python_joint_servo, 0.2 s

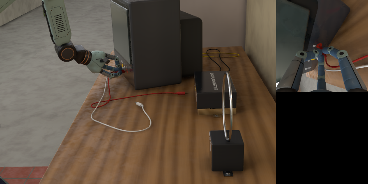R joints -52 47 115 -154 50 1, 406 470 59, 72 47 -51, -55 -5 -83, 4, tips 0 -7 144, 11 3 145, -11 3 145. Torso joints 252. Base. Camera 649 -1134 569, -10 93 -35, 99 8 -6
arm.servo_j([-0.908, 0.821, 1.999, -2.696, 0.877, 0.018])
arm.gripper.move(0.004)
arm.move_thumb(0.000, -0.007, 0.144)
arm.move_index(0.011, 0.003, 0.145)
arm.move_middle(-0.011, 0.003, 0.145)
torso.move(0.252)
base.move(0.000, 0.000, 0.000)

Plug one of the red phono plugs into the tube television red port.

arm.servo_j([-0.888, 0.823, 2.009, -2.771, 0.893, 0.120])
arm.gripper.move(0.000)
arm.move_thumb(0.000, -0.006, 0.143)
arm.move_index(0.000, 0.000, 0.140)
arm.move_middle(-0.001, 0.000, 0.140)
